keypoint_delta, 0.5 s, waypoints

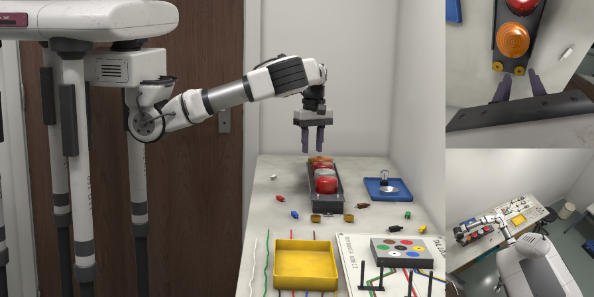R 271 444 1813, 0 100 -1, -94 -1 -35, 36. Base. Camera 1389, 0 24 97, 100 0 0

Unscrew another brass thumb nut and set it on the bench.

R499507504504501496501501503 B499500500
